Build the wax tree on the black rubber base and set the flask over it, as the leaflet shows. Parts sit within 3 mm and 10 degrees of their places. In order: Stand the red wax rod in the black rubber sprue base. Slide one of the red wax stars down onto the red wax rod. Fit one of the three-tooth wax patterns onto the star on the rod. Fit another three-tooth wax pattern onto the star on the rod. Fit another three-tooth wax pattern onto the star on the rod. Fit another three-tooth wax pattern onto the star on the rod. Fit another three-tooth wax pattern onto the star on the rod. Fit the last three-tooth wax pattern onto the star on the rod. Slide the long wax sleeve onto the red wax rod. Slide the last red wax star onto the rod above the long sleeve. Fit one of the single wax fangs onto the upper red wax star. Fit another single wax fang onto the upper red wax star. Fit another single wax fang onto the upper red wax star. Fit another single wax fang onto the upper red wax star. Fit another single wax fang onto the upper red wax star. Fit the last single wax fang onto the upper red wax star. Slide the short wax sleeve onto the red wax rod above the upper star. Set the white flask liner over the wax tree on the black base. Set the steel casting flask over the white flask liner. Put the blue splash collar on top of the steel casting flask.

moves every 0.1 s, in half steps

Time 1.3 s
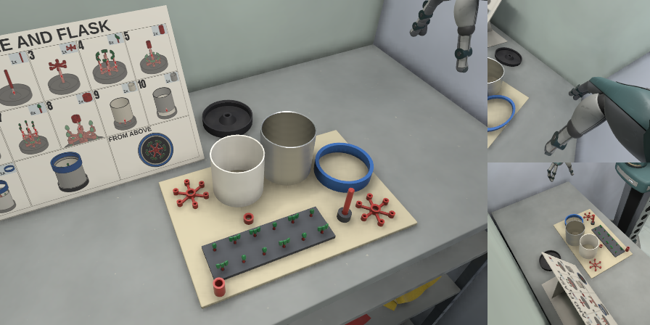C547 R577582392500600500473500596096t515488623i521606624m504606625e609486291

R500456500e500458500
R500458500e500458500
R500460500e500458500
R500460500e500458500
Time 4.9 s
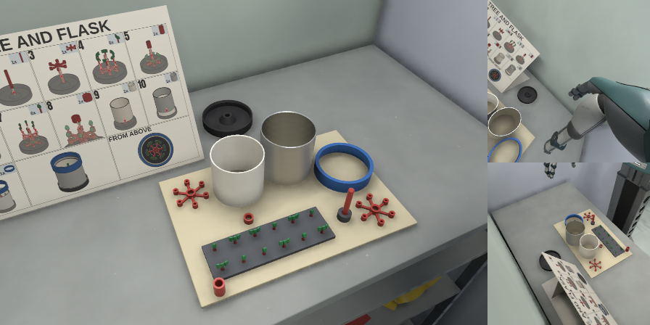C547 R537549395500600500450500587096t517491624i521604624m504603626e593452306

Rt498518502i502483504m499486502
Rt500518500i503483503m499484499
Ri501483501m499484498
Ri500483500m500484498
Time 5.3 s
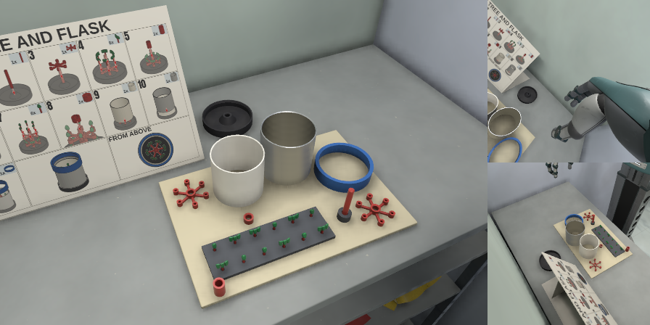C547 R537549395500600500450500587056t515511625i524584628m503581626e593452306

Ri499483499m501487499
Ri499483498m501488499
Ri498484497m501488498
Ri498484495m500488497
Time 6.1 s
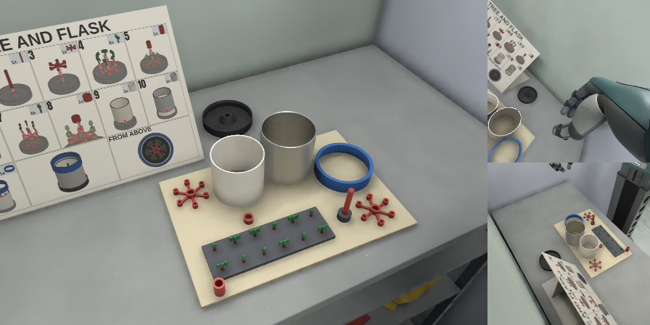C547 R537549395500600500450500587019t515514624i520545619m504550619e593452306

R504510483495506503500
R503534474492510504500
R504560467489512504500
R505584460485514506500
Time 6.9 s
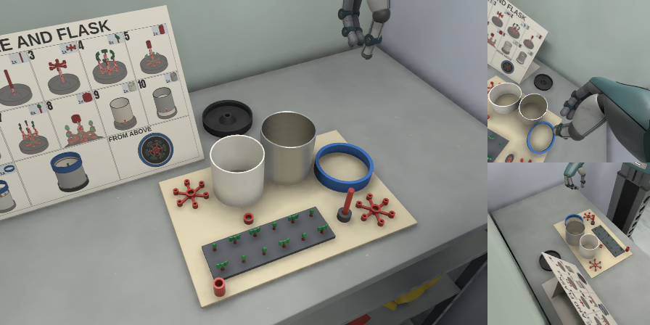C547 R539577378491598483467513593016t515514624i520543618m505546618e587455314

R507608444483518505500
R507608444483518505500
R506606443483520505500
R507600441483518505500
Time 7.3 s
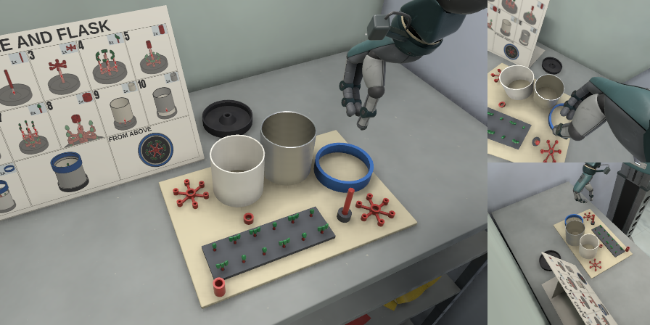C547 R540600366484595473479523595016t515514624i520543618m505546618e577463326

R507594444485516503500
R507582457489514501500
R505570468492510501500
R504552480496506502500
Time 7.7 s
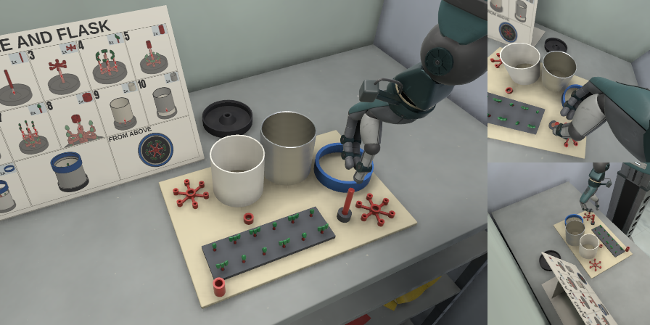C547 R541618356480592466488532594016t515514624i520543618m505546618e567474336

R500536490499504502500
R501520496
hold
R500500500
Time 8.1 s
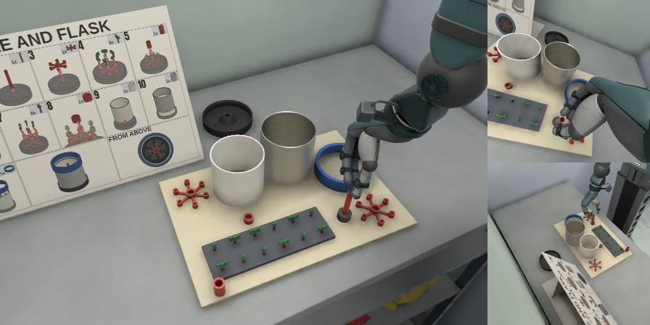C547 R541623355479592466489532594016t515514624i520543618m505546618e564478339

hold
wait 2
R500510503t500499500
R500520503
R500524503
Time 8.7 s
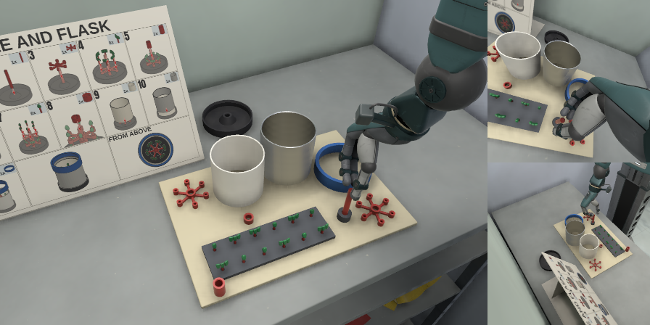C547 R541625355479592466489532594016t515513624i520543618m505546618e563480340

R500524500
R501518498
R500514497
hold
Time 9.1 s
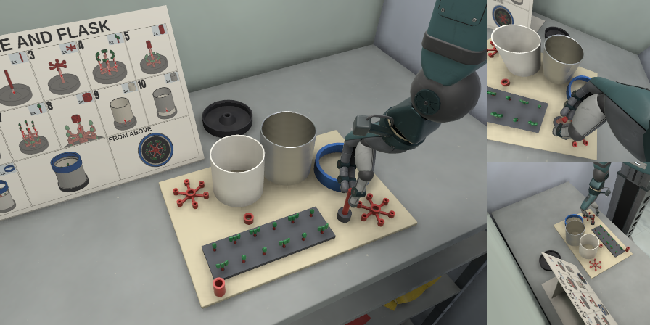C547 R541629355479592466489532594017t515513624i520543618m505546618e561484342

hold
hold
Rt498505500
hold
Rt499505500
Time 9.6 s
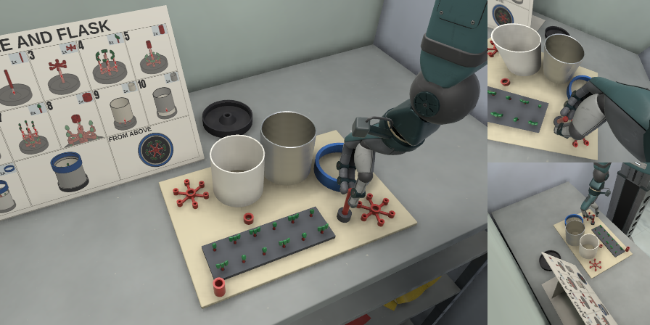C547 R541629355479592466489532594013t513517624i520543618m505546618e561484342

Rt500505500
Rt500505500
Rt500505500
Rt501505500
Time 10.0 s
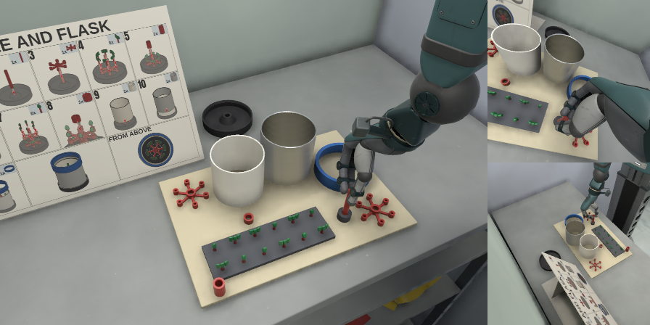C547 R541629355479592466489532594008t514522624i520543618m505546618e561484342

Rt501505500
Rt501505500
Rt501504500
Rt501504500
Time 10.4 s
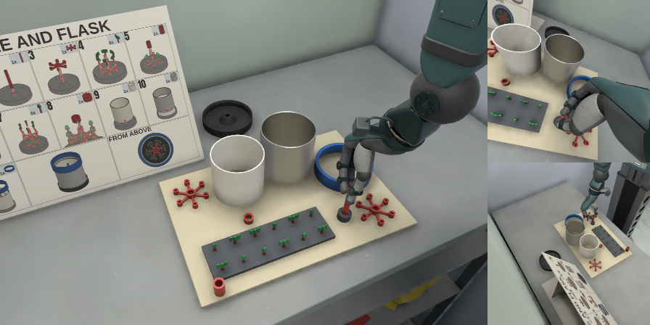C547 R541629355479592466489532594005t514525625i521544618m505547618e561484342

Rt500504500
Ri500499499m500499500
R500490500t499503500
R500480500i500498499m500498500
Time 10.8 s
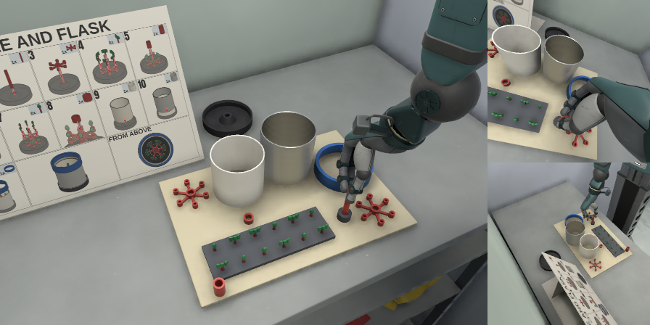C547 R541628355479592466489532594004t514526625i521544618m505547619e561484342

R500470500t498503500i499497499m500497499
R500468500
R500478500498500499500
hold
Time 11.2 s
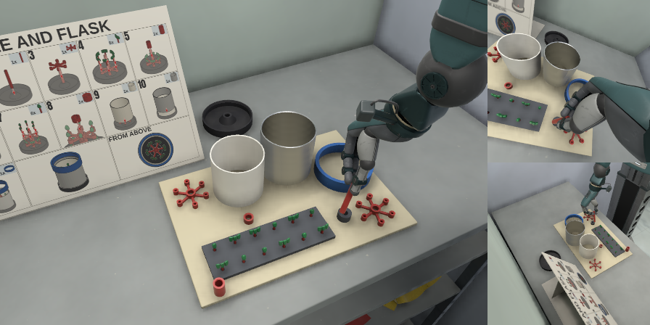C547 R541623355479592466490533594003t512526626i520542617m505546619e564478339

hold
hold
R498486509500502500500
R497472523500504500500
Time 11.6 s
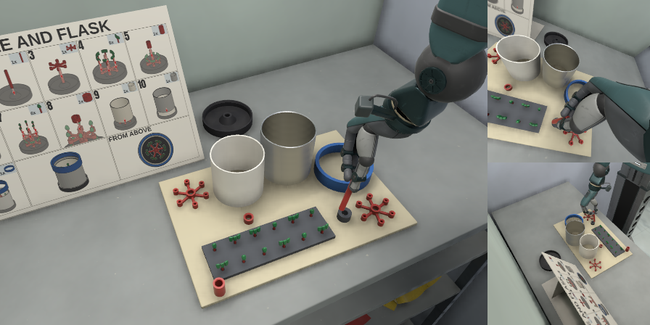C547 R541621356479592466490533594003t512526626i520542617m505546619e565477338

R495472547500506500500
R491478571498510499500
R488486596498512499500
R487490614498514499500
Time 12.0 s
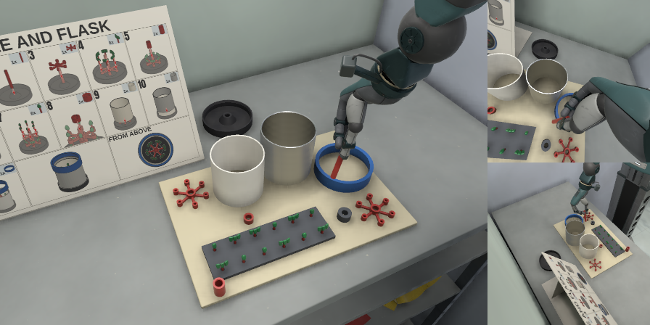C547 R538617372477591467498534594003t512526626i520542617m505546619e569475339

R485492622498514499500
R480492623498512499500
R466496617
R447498609500500500500
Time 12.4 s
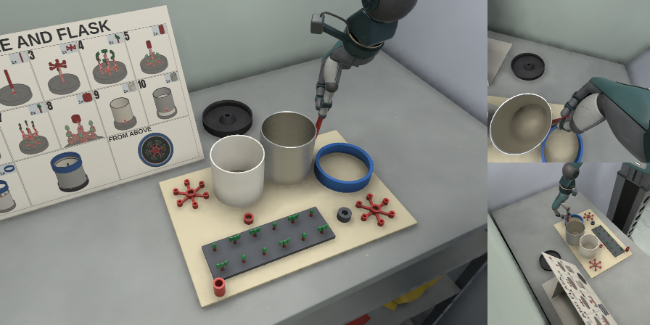C547 R532616397476591467504535593003t512526626i520542617m505546619e571482346

R422502592500494500500
R404504576498490499500
R393506565500488500500
R389508557500488500500
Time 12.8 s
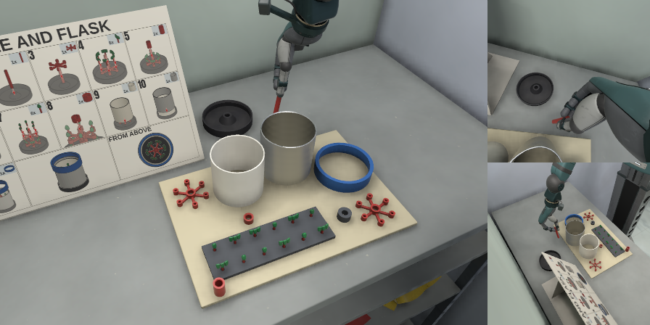C547 R512616413479591464498537593003t512526626i520542617m505546619e563495352

R390510549500488500500
R395512543502490501500
R410516535502492501500
R428520529502494501500
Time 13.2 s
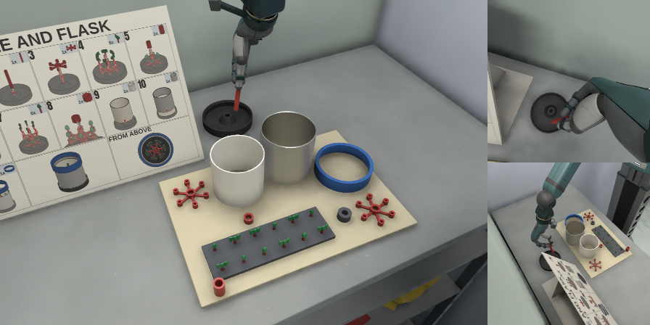C547 R492619422482591462492537592003t512526626i520542617m505546619e554514354

R452524518502496501500
R472526508502498501500
R489516504
R496506502
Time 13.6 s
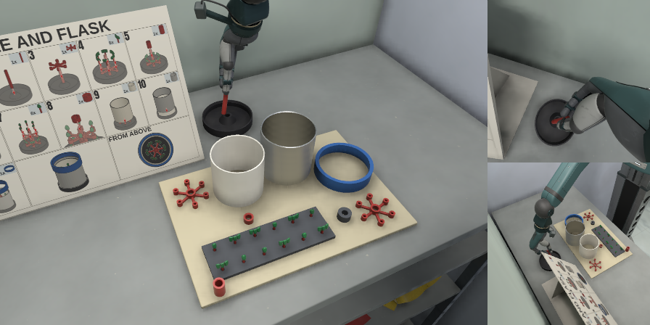C547 R487623424483591462490537592003t512526626i520542617m505546619e552526355

hold
hold
R500500500506488499500
R498502499511478499500
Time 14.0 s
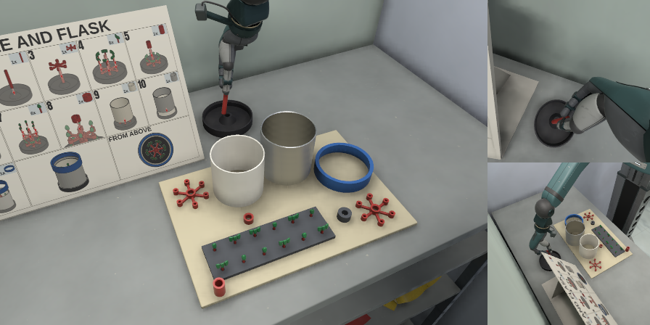C547 R487624424485592463485534593003t512526626i520542617m505546619e552526355

R497502497515470497500
R496502499517466495500
R496502499515468497500
R498504499513474497500
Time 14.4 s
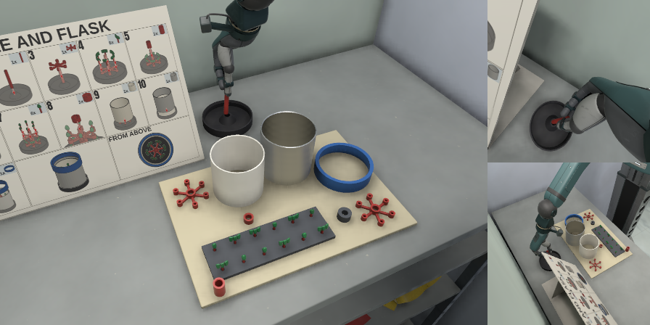C547 R487624424494595471467526591003t512526626i520542617m505546619e551524354

R500506497507484498500
R500508497
R500510500500498500500
R500510500
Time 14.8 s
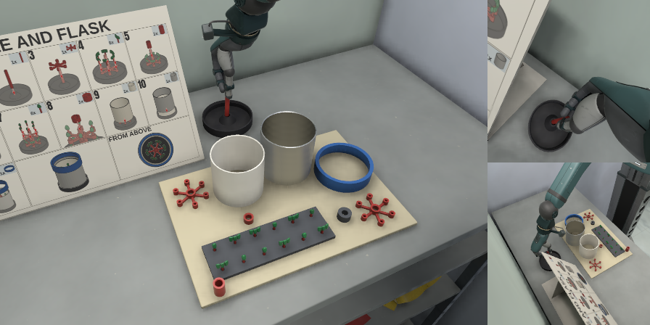C547 R487626424497596473461523589003t512526626i520542617m505546619e551524354

R500510500
R500510500
R500510500
R500510500
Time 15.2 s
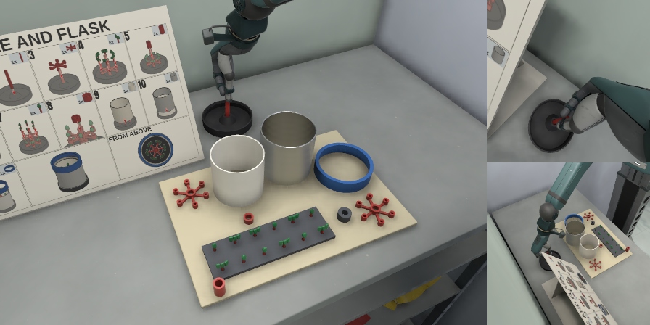C547 R487628424497596473461523589003t512526626i520542617m505546619e551526354

hold
hold
hold
Rt504496500i500503501m500501500
Rt506495500m500503500
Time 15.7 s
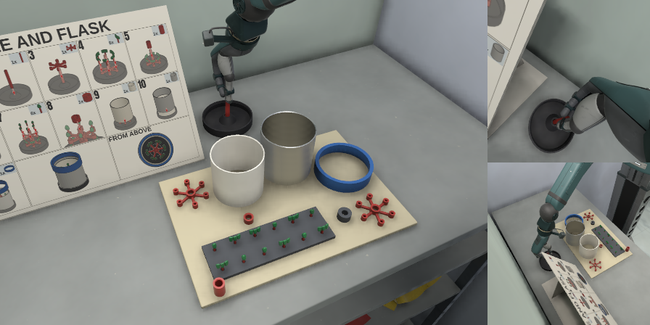C547 R487629424497596473461523589004t513525626i520542618m505546619e551527354

Rt507496499
Rt502495500m500501500
Rt498494500i500499500m500499500
Rt496493500
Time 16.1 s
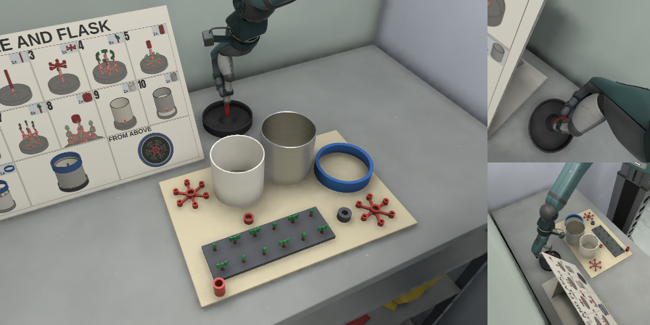C547 R487629424497596473461523589012t518519625i520544618m505548619e551527354

Rm500498499
Rt498499499
Rt499501500
hold
Rt500501500
hold
Rt501502499i501500499
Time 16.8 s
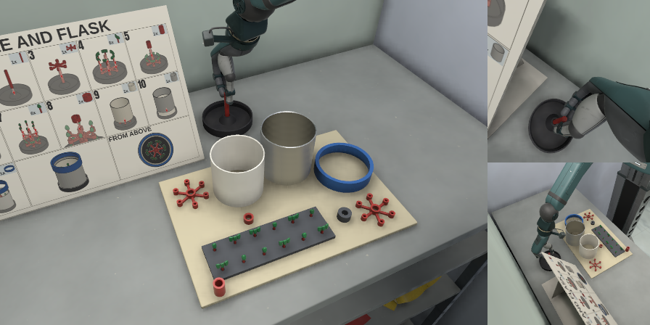C547 R487629424497596473461523589013t515516625i520543618m505546618e551527354

R500498503500500500500
R500494503
R500488503t500501500
R500480500
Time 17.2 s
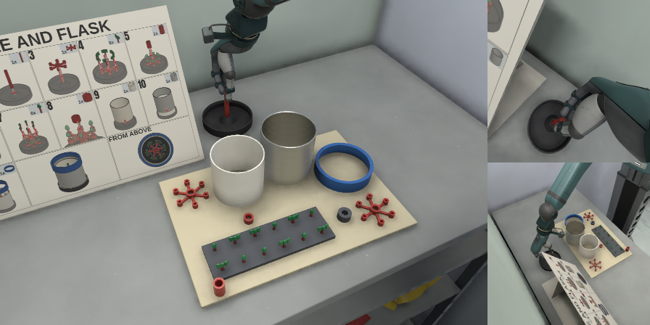C547 R487627424497596474461523589012t515518624i521543617m505546618e551526354

R500472500
R500466500
R500466500
R500472500
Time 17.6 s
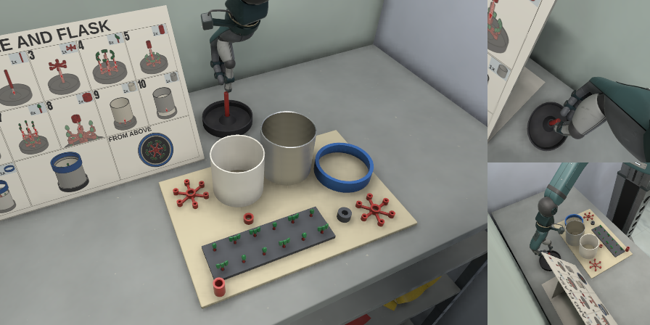C547 R487621424497596474461523589011t515519624i521543617m505546618e551521354

R500482500
hold
hold
hold
R499486489t500499500i500528508m499527507
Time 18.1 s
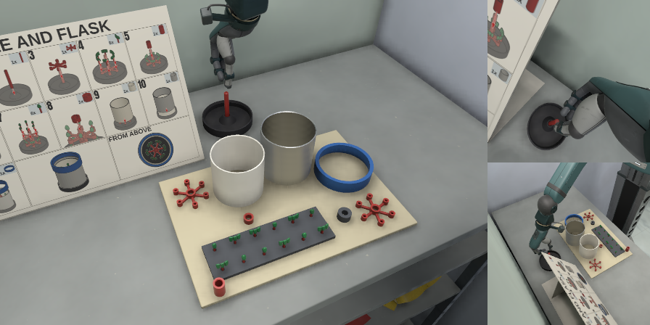C547 R487619424497596473461523589011t515519624i521543617m505546618e551519353

R499474473502498501500t500487500i501543508m499542507
R500472446505494504500t500486500i500539506m499537506
R501482420505490504500i500523501m500520501
R495490395507484504500m500507500
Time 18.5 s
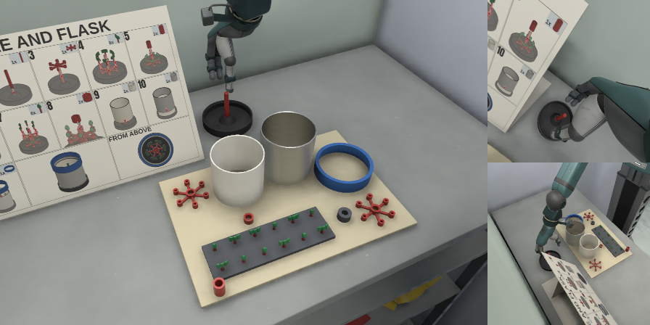C547 R486614414496597476457520588065t515506625i521586626m504586626e551506349

R484496381507480504500
R468498375508478506500
R451500377508476506500m500501500
R433510386506474505500
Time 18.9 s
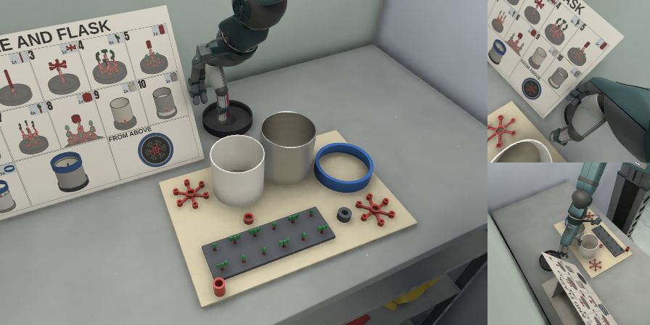C547 R480614389495598482443512581069t515504624i521589626m504589625e547494338

R427526394506472505500
R446548399512470505500
R470566403515468504500
R492570421515472504500
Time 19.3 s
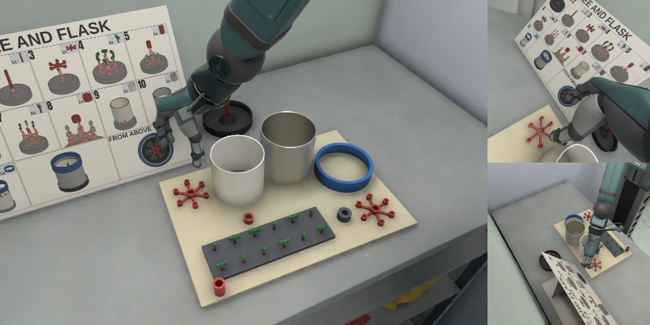C547 R469623369495599489426504567070t515504624i521589626m504589625e539498330

R504568444512480505500
R507556467507488504500
R504540483504494501500
R501522493
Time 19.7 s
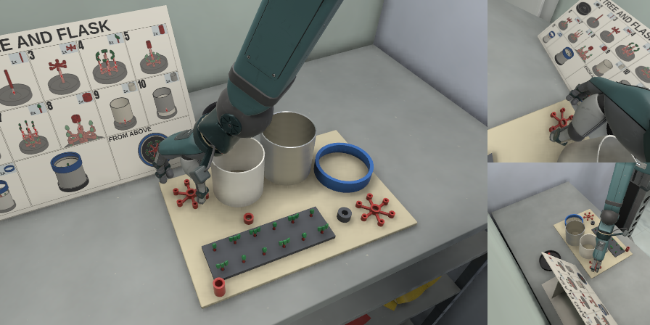C547 R470635361495600495419499559070t515504624i521589626m504589625e535505329

hold
R500500500500500500500
hold
R500500500
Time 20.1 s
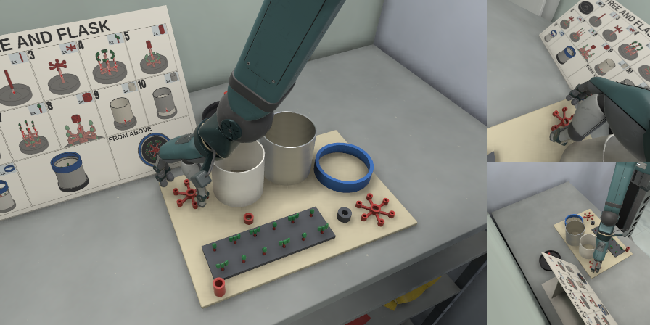C547 R470636361495600495419499559070t515504624i521589626m504589625e534506329

R502512501
R500524503
R500526503
R502520501
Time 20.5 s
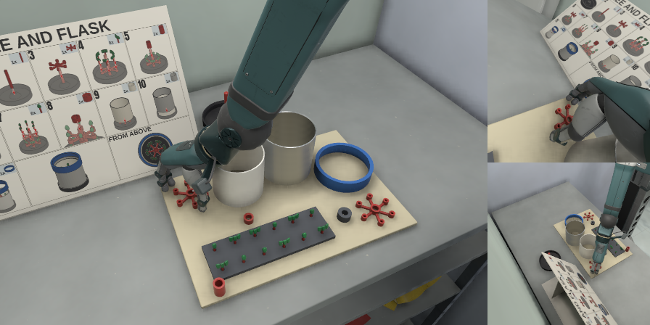C547 R470640361495600495419499559070t515504624i521589626m504589625e534509329

R500510500
R500504500
hold
hold
Rt500512500i500490500m500488500
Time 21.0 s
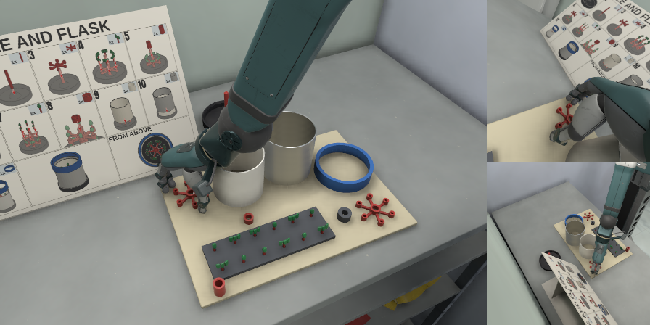C547 R470641361494600495419498559069t515505624i521589626m504589625e533511330

hold
Rt500511500i500490500m500488500
Rt500501500i500500499m501500500
Rt500502500i500500499m500501500
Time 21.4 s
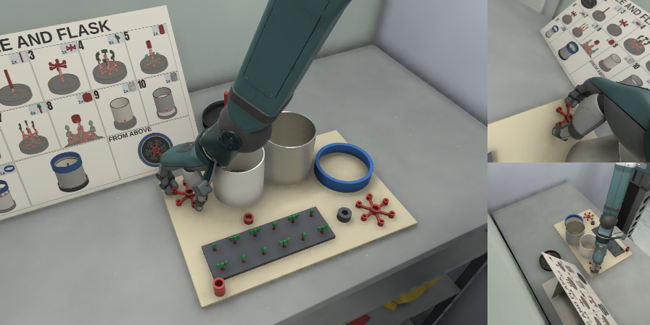C547 R470641361494600495419498559053t515513625i522581625m504581625e533511330

hold
Rt500504500i499498500m500498500
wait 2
R501494498
R501486498
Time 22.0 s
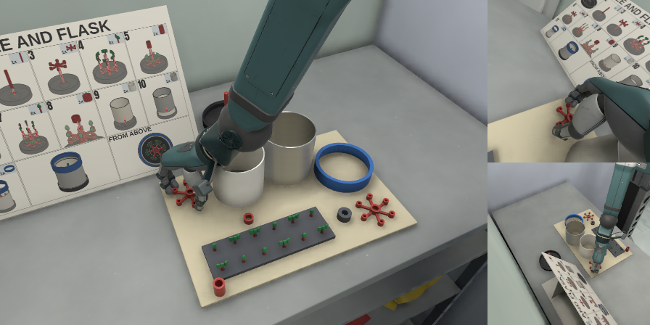C547 R470640361495600495419499559053t515513625i521581625m504581625e534510330

R500478500
R500474500
R500482500
hold
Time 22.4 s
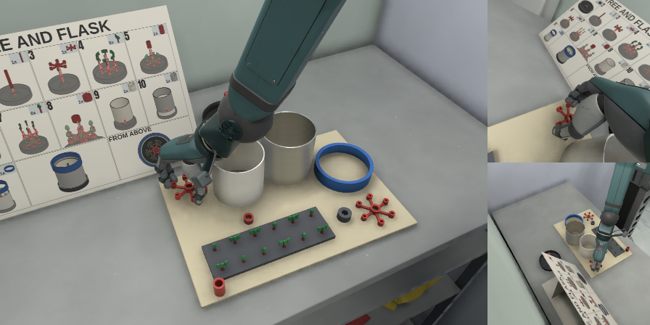C547 R470636361495600495419499559053t515513625i521581625m504581625e535506329

hold
R495482503
R490466512498502499500
R480454530497506500500
